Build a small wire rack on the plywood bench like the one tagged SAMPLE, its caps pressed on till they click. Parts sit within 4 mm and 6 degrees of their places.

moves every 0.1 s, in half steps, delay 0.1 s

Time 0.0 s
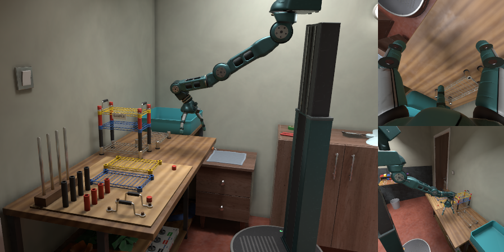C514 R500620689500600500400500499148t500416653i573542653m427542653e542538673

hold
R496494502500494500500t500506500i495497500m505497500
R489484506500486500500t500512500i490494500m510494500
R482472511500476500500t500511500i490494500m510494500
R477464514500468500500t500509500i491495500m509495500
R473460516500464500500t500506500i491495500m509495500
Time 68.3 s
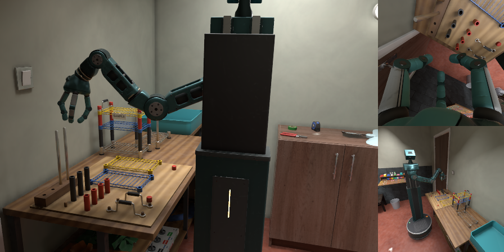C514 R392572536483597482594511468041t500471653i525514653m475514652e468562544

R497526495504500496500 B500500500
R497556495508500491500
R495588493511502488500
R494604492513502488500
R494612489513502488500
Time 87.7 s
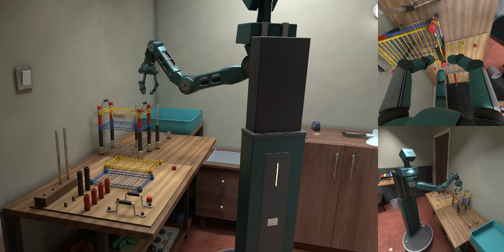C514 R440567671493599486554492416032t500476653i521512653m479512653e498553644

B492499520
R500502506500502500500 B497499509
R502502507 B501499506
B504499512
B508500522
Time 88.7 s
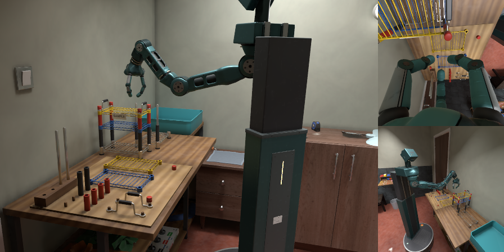C514 R426567651495599485567492426032t500476653i521512653m479512653e489553635

B523501572
R499500499500498500500 B524501577
B526502581
B527502586
B528502589
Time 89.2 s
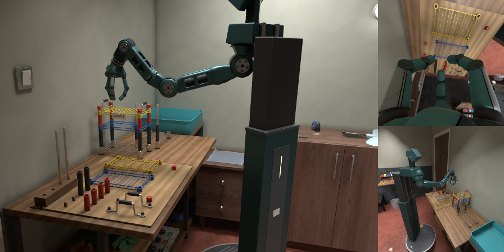C514 R409567617500599484586492449032t500476653i521512653m479512653e473553619

B528503590
B529503591
B529503589
B528503586
B527503584
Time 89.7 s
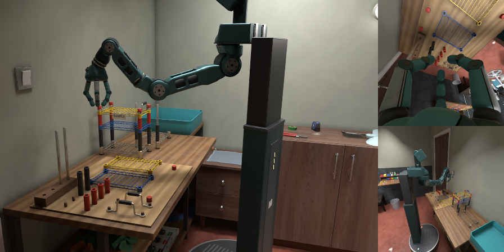C514 R401567577505599485597492478032t500476653i521512653m479512653e462553598

B526503580
B525502574
R500500500 B523502568
B521502562
B519502556
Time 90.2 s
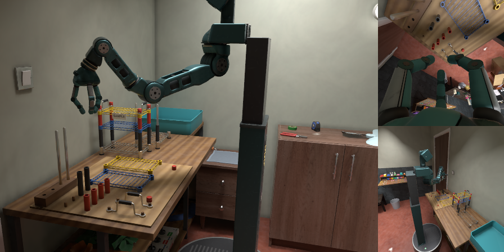C514 R405567545508599486600492502032t500476653i521512653m479512653e458553582

B517501547
R501500501 B514501539
R500500503 B511501531
B507501523
R500498503 B504501514
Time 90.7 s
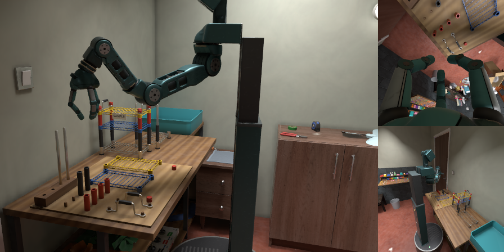C514 R410567526510599488598492517032t500476653i521512653m479512653e458553569

R500498503500502500500
hold
hold
hold
hold
R482504511501504501500 B500500500
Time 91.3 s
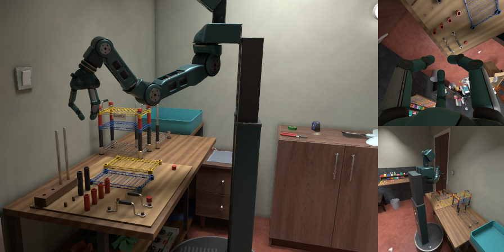C514 R411567524511599488598492518032t500476653i521512653m479512653e458553567

R463508523506510502500
R440512538509514505500
R428516545509516505500
R420520552509520505500
R418522553507520507500
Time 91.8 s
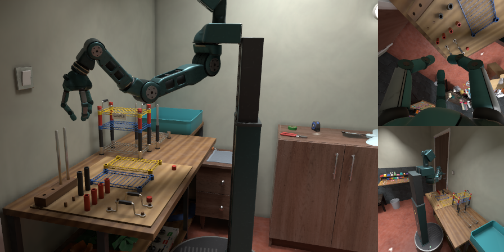C514 R400569531507599492599494509032t500476653i521512653m479512653e454550571

R420526552507520507500
R421528550507520507500
R428532548506518505500
R433532545504516504500
R450530536504514504500
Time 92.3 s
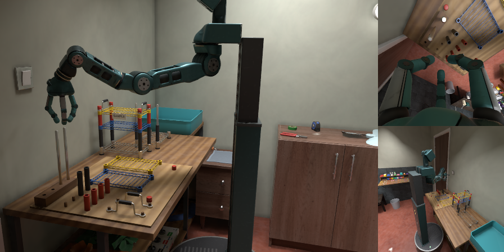C514 R379576544502600498600498491032t500476653i521512653m479512653e447543577

R466522523502510504500
R484512512
hold
R500500500501500501500
hold
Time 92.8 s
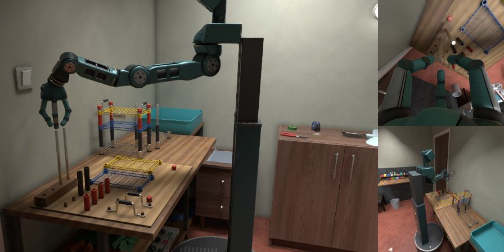C514 R371581550500600499599500484032t500476653i521512653m479512653e444537580

hold
hold
R499520499t500506500i495497500m506497500
R497542497
R499552499499500499500t500506500i495497500m506497500
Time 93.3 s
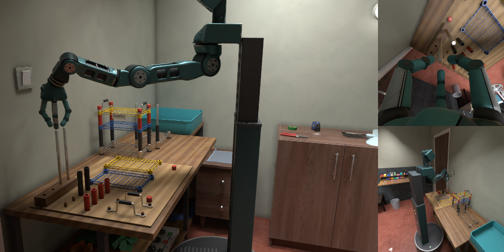C514 R371582550500600500599500484030t500477653i520512653m480512653e444537580

R499546499t500506499i495497499m506497499
R499532501t500506499i495497499m506497499
R500516500t500506500i495497500m505497500
Rt500504500m505497500
Ri499499500m502499500
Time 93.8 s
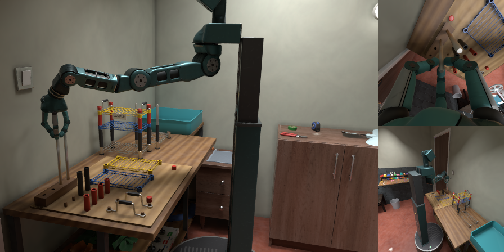C514 R370592550500600500599500484011t500487652i513507652m488507653e444541580

Rt500505497i493496496m508495495
Rt500511494i485491491m515491490
Rt500515490i480488486m520488485
Rt500515492m519489487
R501494501t500516490i478487484m522488484
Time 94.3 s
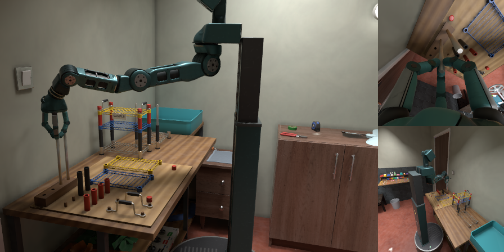C514 R370593550500600500599500484006t500490652i511506652m490506652e444541580

R501474501t500518489i476486482m524486482
R500452500
R500434500
R503426503
R519418512500504497500
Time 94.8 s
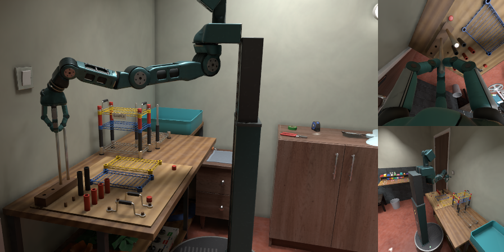C514 R370584550500600500599500484006t500490651i511506651m491505652e444537580

R535412523500510494500
R548414542501514493500
R549420562501516493500
R535434582500518494500
R519440597500518497500
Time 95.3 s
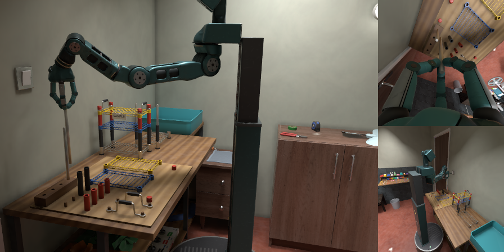C514 R379563558503600499597496475006t500490651i511506651m491505652e443539581

R505448606503518500500
R495454608503518500500
R490458608503518500500
R490458608503518503500
R487460608503516503500
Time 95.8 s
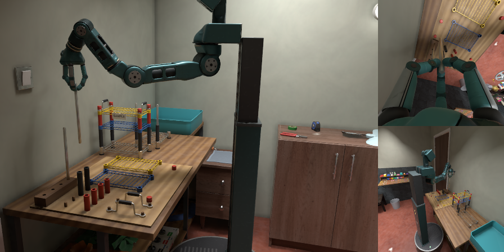C514 R380549584503600499592497460005t500490651i511506651m491505652e438538593

R487460608501516501500
R490462608501516501500
R491462610501518501500
R495462608503518500500
R498462608503516500500
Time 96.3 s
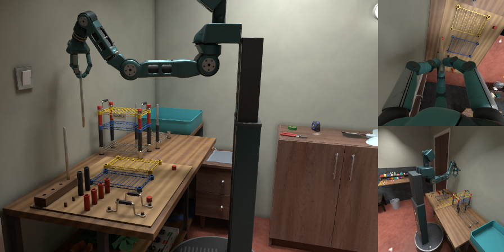C514 R376538615501600500583499445005t500490651i511506651m491505652e432529613

R504462607503516500500
R506462607501518499500
R513462605501518499500
R519462608501518499500
R525466608501518499500
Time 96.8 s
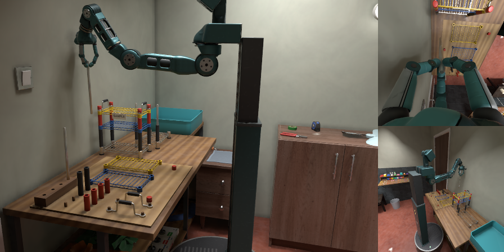C514 R378529641503600501575499434005t500490651i511506651m491505652e432522626

R529468606501518499500
R535474606500518497500
R539480607499518499500
R542488607500518500500
R543496605501518501500
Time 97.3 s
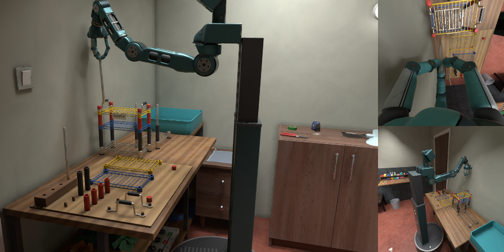C514 R385522669504600500563497422005t500490651i511506651m491505652e435514644

R544504604500518503500
R546512602502518504500
R549518602502518504500
R548526599500518503500
R548536596500516503500
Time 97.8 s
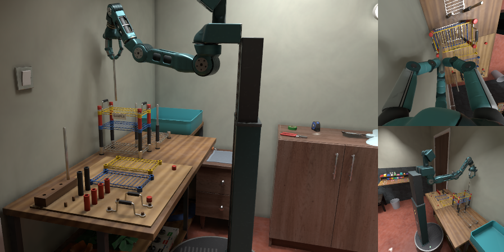C514 R397524696502600500549499413005t500490651i511506651m491505652e442517662

R547548592501516501500
R546556586501514501500
R546560584500512500500
R545564582500510500500
R544566580501510501500
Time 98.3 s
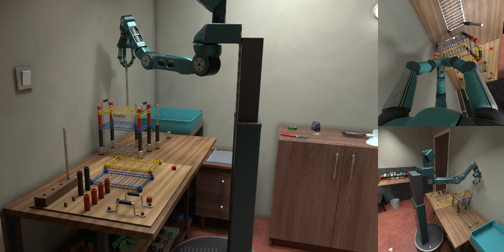C514 R409536720500600500537499407005t500490651i511506651m491505652e450527676

R546570578501510501500
R546570578500510500500
R544570577501510499500
R543570578501508499500i476486482
R543572578501508501500
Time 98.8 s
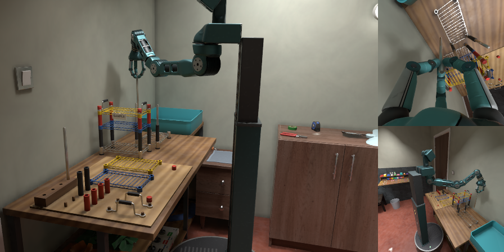C514 R422556743500600500528500404005t500490651i511506651m491505652e462538687

R544570577501510501500
R543570575501510501500m525487482
R538564571501510499500
R530550556501508499500
R521534540501506501500t500517490m525487481
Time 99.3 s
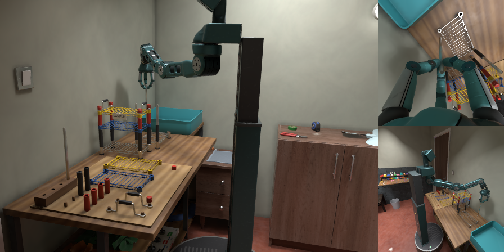C514 R432573761500600499520499402005t500490651i511506651m491505652e470538693

R510516519
R503504505
hold
hold
hold
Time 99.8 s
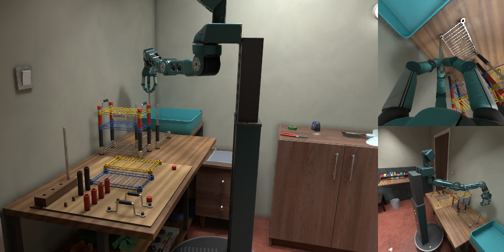C514 R435578767500600500518500402005t500490651i511506651m491505652e472535695

hold
hold
R503508497
R502514494
R502516494
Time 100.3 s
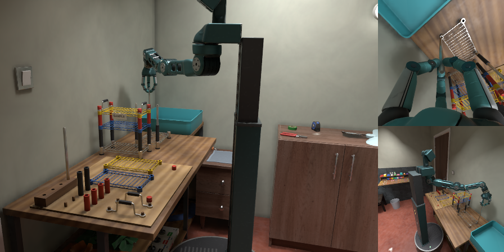C514 R435578767500600500518500402005t500490651i511506651m491505652e472536695

R501510496
R503510497i475485481m525487481
R501512499i475485481m525487481
R500510500i475485481m525487481
R500512500i476485481m525487481
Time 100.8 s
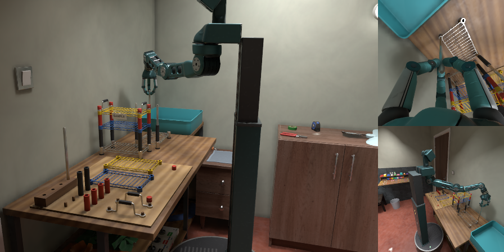C514 R435582766500600500518500402005t500490651i511506651m491505652e472541694

R500512500m525487481
R501512499m525487481
Rm525487482
R500502500m525487482
Rm525487481
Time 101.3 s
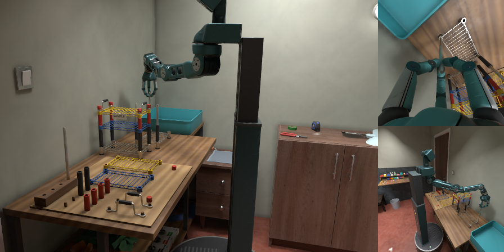C514 R435585766500600500518500402005t500490651i511506651m491505652e473543694

Rm525487481
R500500500t501515492i478486484m523488484
R501516501t501513493i481488487m520490487
R502534504497500500500t501511495i483490489m517492489
R502542504t501509495i485491490m515493490
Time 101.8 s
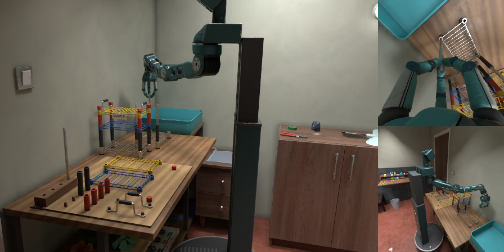C514 R435589766500600499518499402006t500489652i511506651m491505652e473543694

R502534504t501508496i486491492m514494492
R501522501i487492492m513494492
Rt501507497i488492493m513495493
Ri488492493m512495494
Ri489493493m512495494
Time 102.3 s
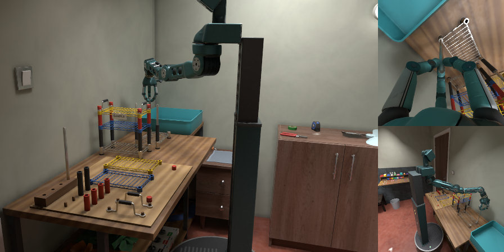C514 R435593767500600499518499402007t500489652i511506652m490506652e473543694

Rt500505497i492494495m509496495
Rt500502499i497498498m503499498
R500496500t500499500i501500500m499500500
R500478500t500499500
R500454500499500501500t500498500i501501500m499501500
R499436499t500498500i502501500m498501500
R499432492t500494500i505503500m495503500
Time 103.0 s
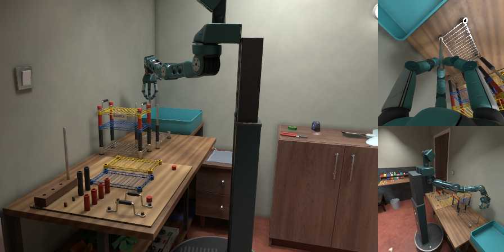C514 R435587767499600498518498402011t500487652i513508652m488507652e473541695

R494438473500498500500t500488500i510506500m490506500
R487452451500494500500t500487500i511506500m488507500
R477470423501492501500m491505500
R471482403503490503500t500495500
R468494391501488501500
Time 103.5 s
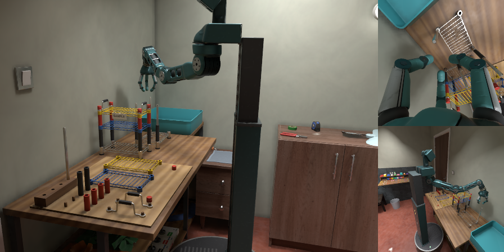C514 R432574755498600500522500402039t500473652i524514652m476514652e471547692

R469502390501488501500
R469508390501490501500
R469510390500490503500
R468510391500488503500
R468510391501488501500
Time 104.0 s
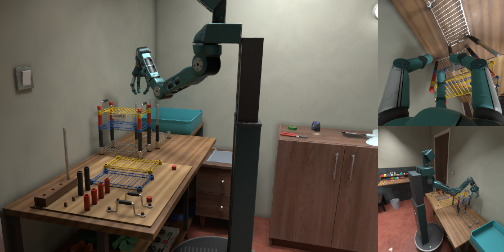C514 R424575727495600502531504405041t500471652i525515652m475514652e465565678

R468510389503488503500
R469510390503488503500
R468510391504486501500
R468510394503486500500
R467512393503486500500
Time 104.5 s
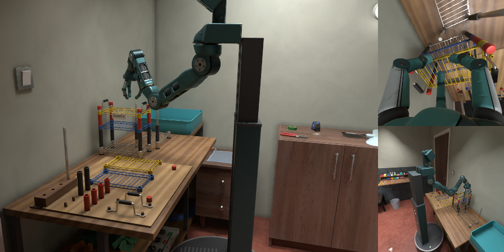C514 R416577698492600506542508410041t500471652i525515652m475514652e459576661

R467514393506486500500
R465516394506486500500
R465514394504486498500
R465516394503486497500
R468518394501486496500
